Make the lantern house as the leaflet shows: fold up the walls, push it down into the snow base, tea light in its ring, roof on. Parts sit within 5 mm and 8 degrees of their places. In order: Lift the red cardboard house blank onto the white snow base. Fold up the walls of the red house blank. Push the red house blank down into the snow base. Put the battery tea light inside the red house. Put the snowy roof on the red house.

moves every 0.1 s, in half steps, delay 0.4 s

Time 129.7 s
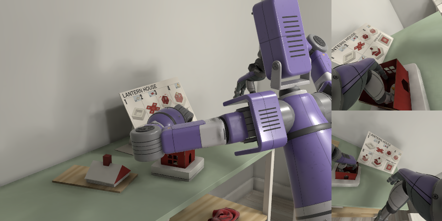C516 R574615665500600500451500587096t515488623i521606624m504606625r487607622e642570694 L510666664492599507508507401029t515483625i515423625m506456569r490459561e484619568

L425440475496514497500
L410468471496520497500
L400486467496522497500
L396496465496522497500
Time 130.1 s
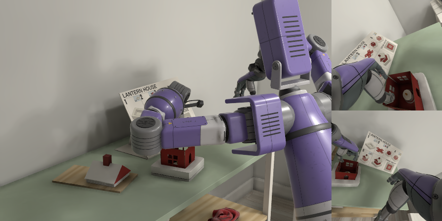C516 R574615665500600500451500587096t515488623i521606624m504606625r487607622e642570694 L506642663492599507505507400029t515484625i515423626m506457574r490460566e484613568

L398502465496522497500
L398502467496522499500e498492500
L398500467496522499500e498498514
L398500465496522499500e493502527
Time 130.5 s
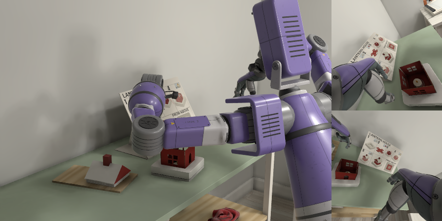C516 R574615665500600500451500587096t515488623i521606624m504606625r487607622e642570694 L487636656496600505491504400029t515484625i515423626m506457574r490460566e485610560

L398504465496522499500e491506541
L398506467496520499500e489500555
L415528474496518499500
L440552480496512499500
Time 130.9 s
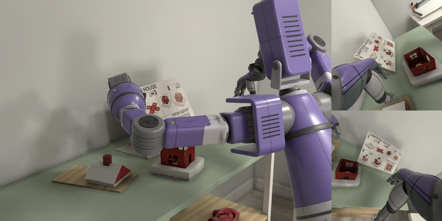C516 R574615665500600500451500587096t515488623i521606624m504606625r487607622e642570694 L466636649498600503476503403029t515484625i515423626m506457574r490460566e485610560

L463564488498506502500
L487558496
L498534500
hold
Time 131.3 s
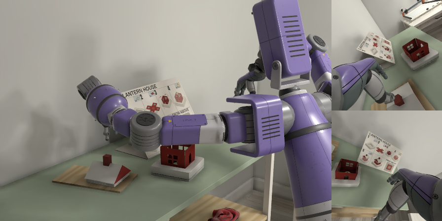C516 R574615665500600500451500587096t515488623i521606624m504606625r487607622e642570694 L447640643501600501462501407029t515484625i515423626m506457574r490460566e483610570

hold
L500500500
hold
hold
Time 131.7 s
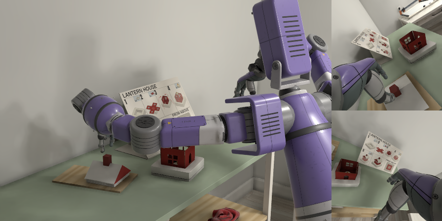C516 R574615665500600500451500587096t515488623i521606624m504606625r487607622e642570694 L444649642500600501461501408029t515484625i515423626m506457574r490460566e483614571

L500522500t500495500i499505500
L500544500i500505499
L500552500t500498500i500502500
L500544500t500498500i500503500
L500526500t501493499i501508499m500500499r500500498
Lt500498500i500502500m500500501r500500499
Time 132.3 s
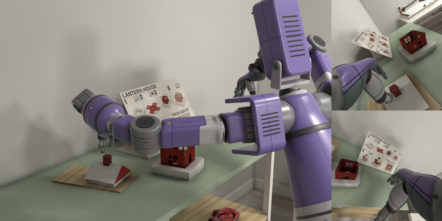C516 R574615665500600500451500587096t515488623i521606624m504606625r487607622e642570694 L444649642500600501461500408029t515483625i515423626m506457574r490460566e483614571

Li500498500r500500501
Lr500500501
Lt500498500i500502500
Lt500494500i500504500
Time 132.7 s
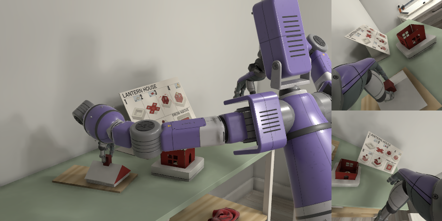C516 R574615665500600500451500587096t515488623i521606624m504606625r487607622e642570694 L444660642500600500461500408019t515478624i515430625m506457574r490460566e484617570

hold
Lt500495500i500504500
Lt500495500i500504500
Lt500495500i500504500
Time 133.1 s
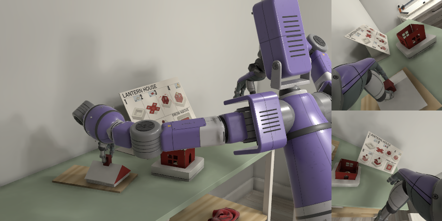C516 R574615665500600500451500587096t515488623i521606624m504606625r487607622e642570694 L444660642500600500461500408019t515477625i515429625m506457575r490460566e484617570

Lt500498499i500501499
Lt500494498i500506498m500500498r500500499
Lt501490497i501511497m500500497r500500497
Lt501488496i501512497m500500497
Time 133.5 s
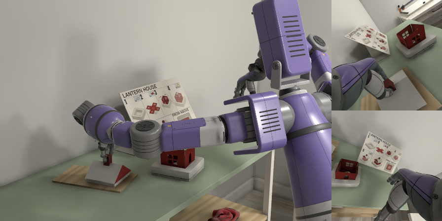C516 R574615665500600500451500587096t515488623i521606624m504606625r487607622e642570694 L444660642500600500461500408011t515471625i516434625m506457575r490460566e484617570

Li502512497m500500497r500500497
Lt501488496m500500497r500500497
Lt501488497m500500497
Lm500500497r500500497
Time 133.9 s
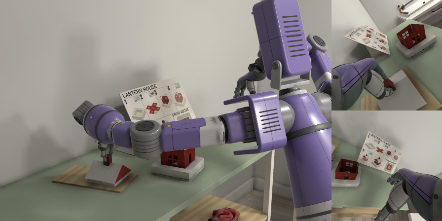C516 R574615665500600500451500587096t515488623i521606624m504606625r487607622e642570694 L444660642500600500461500408009t515469624i515435625m506457572r490460564e484617570

hold
L500494500m500500497r500499497
L502470502
L507444505500502500500m500500497r500499498
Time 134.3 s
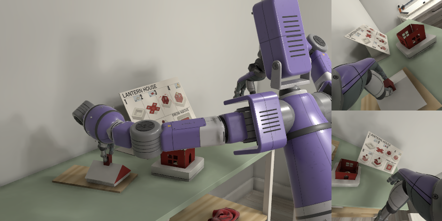C516 R574615665500600500451500587096t515488623i521606624m504606625r487607622e642570694 L444660642500600500461500408009t515469624i516435625m507456569r490460561e484617570

L529428521
L552428539
L568442552m500499499r500499499e497480506
L576456555
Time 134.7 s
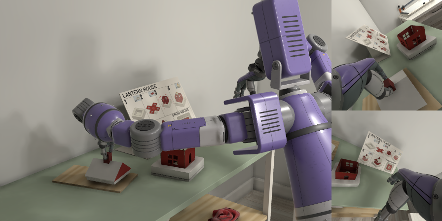C516 R574615665500600500451500587096t515488623i521606624m504606625r487607622e642570694 L444656642500600500461500408008t515469624i516435625m507456565r490459557e484616570

L584460556500502498500
L587462553
L592460546500502500500
L591460535500502500500
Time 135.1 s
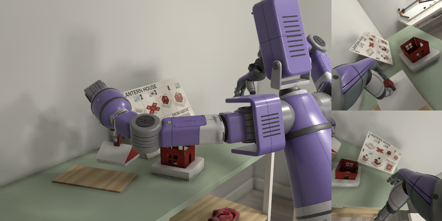C516 R574615665500600500451500587096t515488623i521606624m504606625r487607622e642570694 L456642650499600500460500408009t515469624i516435625m507456563r490458556e483613571

L595460526
L596462518500502498500
L600462510e499484504
L601464505500502498500
